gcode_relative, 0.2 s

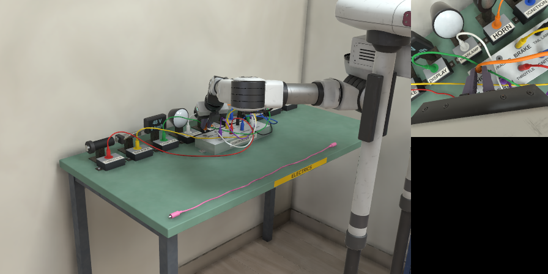R 815 92 89, 53 -21 -82, -38 -93 0, 12. Base. Camera -478 1283 732, 68 -63 -37, -67 -74 1

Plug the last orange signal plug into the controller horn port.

G91 G1 X0.0 Y0.0 Z0.0 A0.0 B0.0 C0.0 S0.4
